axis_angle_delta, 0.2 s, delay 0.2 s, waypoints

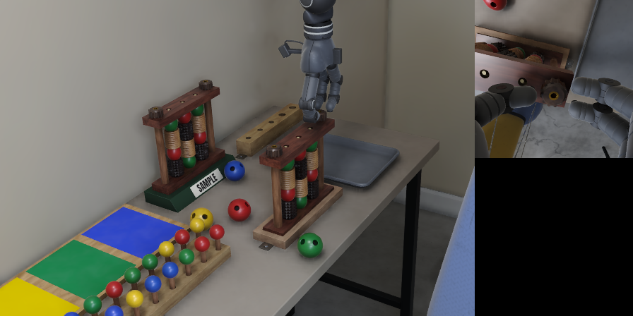R 611 -164 212, 0 0 -100, 30 -95 0, 37, tips 0 -31 159, 15 29 161, -15 29 160. Base. Camera -247 945 840, 63 -62 -46, -73 -68 -7

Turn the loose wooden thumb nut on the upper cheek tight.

position: 0.0 0.0 -0.2; rotation: 0.00 0.00 1.00 44.7; gripper: 3.8; thumb: 0.0 -0.1 0.0; index: 0.0 0.0 0.0; middle: 0.0 0.0 0.0
base: -0.1 0.1 0.0
